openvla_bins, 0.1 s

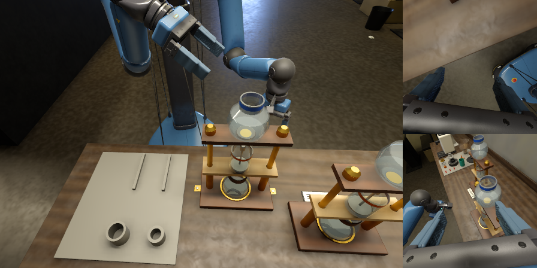R 20 -164 466, 78 59 22, -35 70 -63, 94. L 254 -28 791, 4 74 67, -80 -38 46, 94. Base. Camera 648, -2 -68 -74

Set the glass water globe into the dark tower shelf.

127 127 129 128 128 128 255 128 128 128 128 128 128 255 128 128 128
